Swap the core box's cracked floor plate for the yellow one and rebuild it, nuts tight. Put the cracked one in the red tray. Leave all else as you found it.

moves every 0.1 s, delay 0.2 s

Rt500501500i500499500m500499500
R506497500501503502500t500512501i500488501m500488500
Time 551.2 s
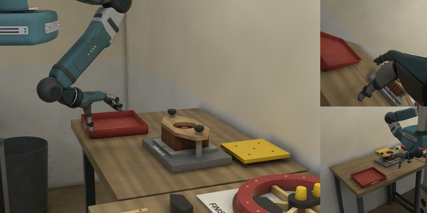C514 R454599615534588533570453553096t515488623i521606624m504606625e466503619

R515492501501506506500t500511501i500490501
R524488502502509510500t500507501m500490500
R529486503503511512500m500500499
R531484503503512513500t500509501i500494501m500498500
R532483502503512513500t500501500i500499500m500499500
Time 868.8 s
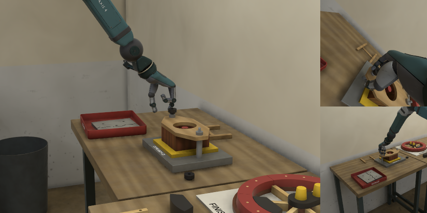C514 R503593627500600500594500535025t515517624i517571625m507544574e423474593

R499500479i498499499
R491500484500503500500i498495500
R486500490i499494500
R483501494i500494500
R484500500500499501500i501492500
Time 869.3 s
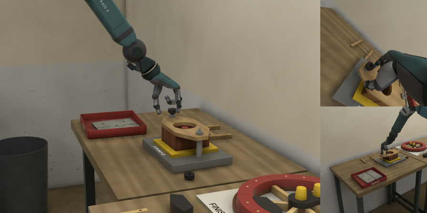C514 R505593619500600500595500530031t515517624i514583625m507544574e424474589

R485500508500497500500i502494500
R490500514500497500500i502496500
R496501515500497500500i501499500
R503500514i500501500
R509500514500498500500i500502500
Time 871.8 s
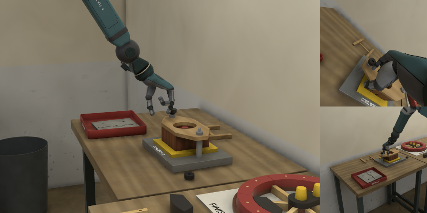C514 R500593618500600500595500531025t515517624i515572625m507544574e423471589

R504500515
R510500514500499500500i500503500
R515500509i500504500
R518501504
R518501496500502500500i499508501
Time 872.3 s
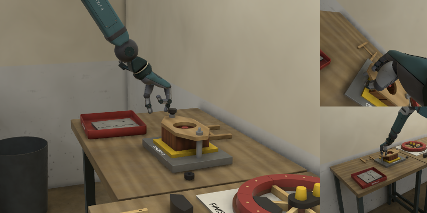C514 R499593625500600500594500535025t515517624i515572625m507544574e422472592

R515500489i498508501
R510500482500503500500i497508500
R504501478500504500500
R496501480i498498499
R490500485500502500500i499495500
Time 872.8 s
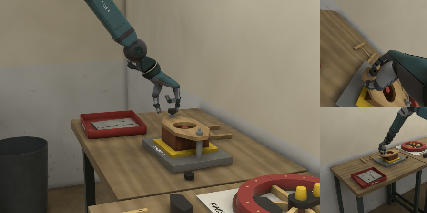C514 R506593624500600500594500533030t515517624i516582626m507544574e424476591

R485500492i500494500
R483500496i500493500
R484500503500499500500i501493500
R486500510500497500500i502494500
R492500515500497500500i501498500
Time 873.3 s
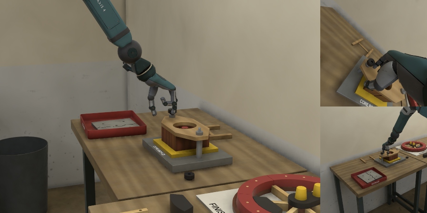C514 R502594617500600500595500530029t515517624i513580625m507544574e423472589

R498500515500497501500i501500500
R505500514500498501500i500501500
R510500513500498500500i500503500
R515501509
R518501504500500500500i500506501
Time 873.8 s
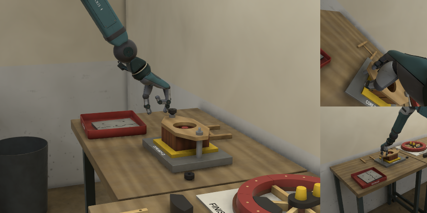C514 R498594624500600500594500534026t515517624i515573625m507544574e422471592

R518501496500502500500i499508501
R516500489500503500500i499509501
R511500488
R505501490i497503500
Ri498499500
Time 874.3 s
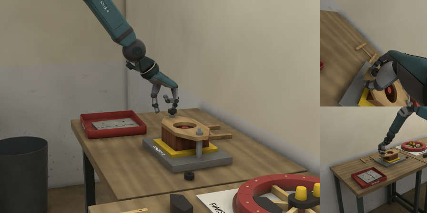C514 R505594626500600500594500534028t515517624i517578626m507544574e424476592

R499500498i498497500
Ri499496500
R500500499i500494500
Ri500493499
Ri501493499
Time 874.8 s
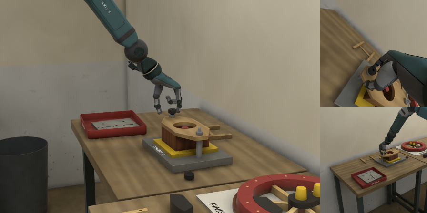C514 R507594624500600500594500533030t515517624i514582626m507544574e424476591

Ri501492499
R499500496500501500500i501492499
R498500490500502500500i501491499
R496500486500502500500i501490499
R491500485500502500500
R486500488i502488499
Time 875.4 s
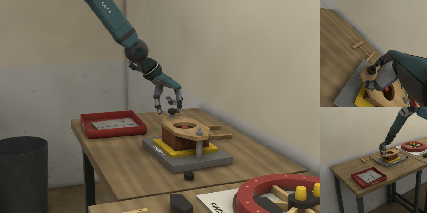C514 R507594622500600500595500532030t515517624i514581625m507544574e424476591

R482500494
R482500501500499500500i502492500
R485500507500498500500i501497500
R489500511500497500500i499505501
R495499514500497500500i499507501
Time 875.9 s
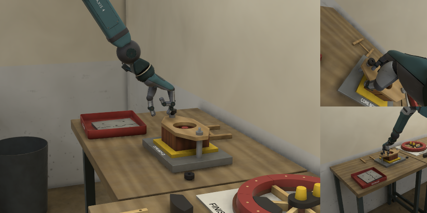C514 R501594618500600500595500530024t515517624i516569624m507544574e423471589

R500500516500497500500
R507500515i500503500
R513500511i500503500
R516501506
R518501500500501500500i499507500
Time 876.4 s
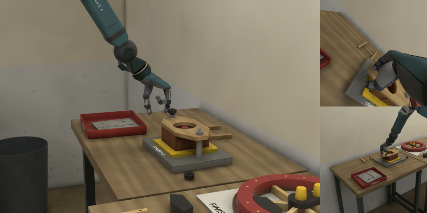C514 R499594624500600500594500535025t515517624i516572625m507544574e422472592

R517500492500502500500i498508500
R513500486500503500500i497509500
R508500481500503500500i497505500
R501500480500503500500i497500500
R494500483500503500500i498496500
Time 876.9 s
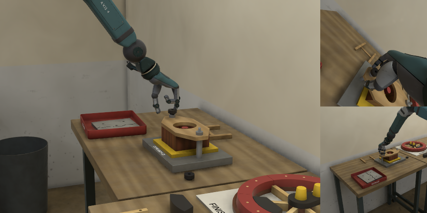C514 R506594625500600500594500534029t515517624i516581625m507544574e424476592

R489500487i499495500
R485500491i501494500
R483501497i501493500
R482500505500498500500i502494500
R485500513500497500500
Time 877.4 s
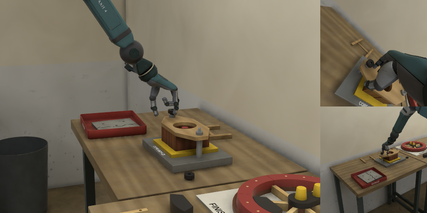C514 R503594617500600500595500530029t515517624i513580625m507544574e424473589

R491500519500496500500i501499500
R499500521500497501500i500501500
R509500520500497501500
R516500515
R521500506500500500500i500501500
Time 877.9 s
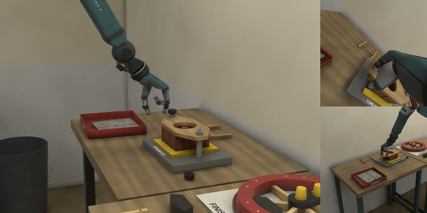C514 R497594624500600500594500535027t515517624i515575625m507544574e422471592

R521499498500502500500
R515500489500503500500
R508500484500503499500
R502500481500503499500
R498500481500503500500
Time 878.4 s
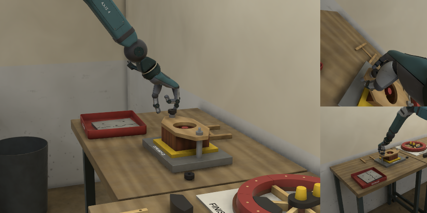C514 R506594626499600500594501534028t515517624i515577625m507544574e424477592

R493500483i500494500
R488500487i500492500
R483500491
R480501497i501491500
R480500505500498500500
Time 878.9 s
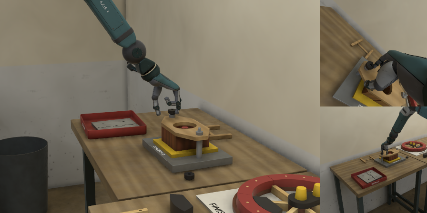C514 R505594618500600500595500530030t515517624i514581626m507544574e424474589

R484500513500497500500
R491500518500497500500i500502500
R499500520500497500500i500504500
R509500520500497500500
R516500516
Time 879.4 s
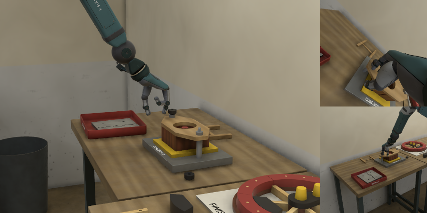C514 R497594622500600500594500533026t515517624i515573626m507544574e422470591

R521500507
R520500498500502500500
R515500489500503500500
R508500484500503500500
R503500481500503500500
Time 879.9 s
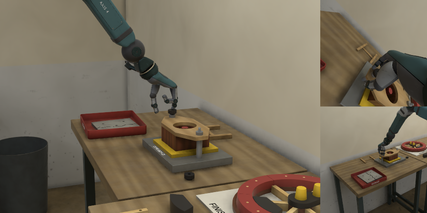C514 R505594627500600500594500535027t515517624i515576626m507544574e424476593

R498500481500503500500
R493500482i499494499
R488500486500502500500i499492499
R483500491500501500500i500491499
R481500498500499500500
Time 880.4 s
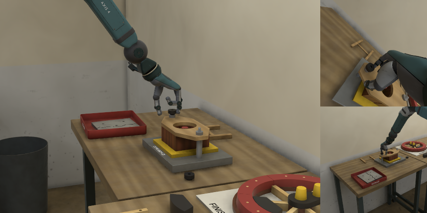C514 R506594620500600500595500531030t515517624i515582626m507544574e424475589

R481500506500498500500i501496500
R485500512500497500500i500501500
R491500518500496500500i500503501
R499500521500496501500
R509500520
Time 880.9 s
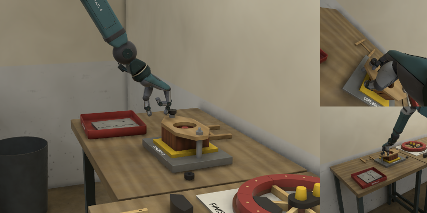C514 R498594620501600500595499532026t515517624i515573625m507544574e422470590

R513500516500498500500
R508500508
hold
hold
hold
